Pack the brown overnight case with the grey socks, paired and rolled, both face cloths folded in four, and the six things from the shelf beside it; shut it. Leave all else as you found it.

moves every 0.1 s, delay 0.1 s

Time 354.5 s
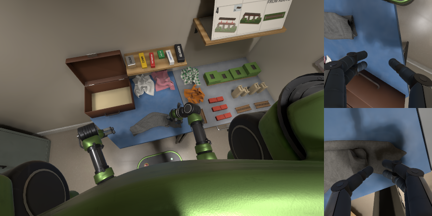C566 R524722327497600500598503483020t500481646i512518647m488518647e556651239 L416712302529589534417541462042t500530645i512471647m488471646e457650214

R511501497500502497500i500505500
R509507497
R507513497
R506517498
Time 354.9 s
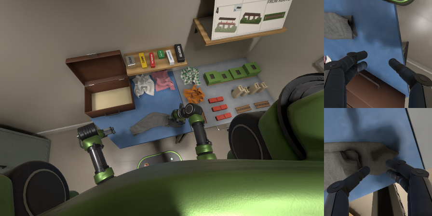C566 R528723326500600500598500481031t500475646i512524647m488524647e555651238 L416712302529589534417541462042t500530645i512471647m488471646e457650214

R504516499
R502511499
R501505499
hold
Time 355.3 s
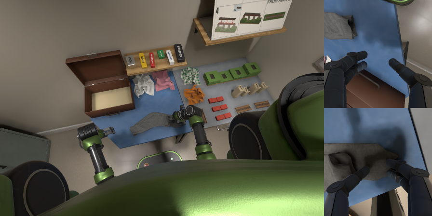C566 R529728325500600500598500481032t500475646i512524647m488524647e555651239 L416712302529589534417541462042t500530645i512471647m488471646e457650214

hold
hold
R500501500
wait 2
R500501499
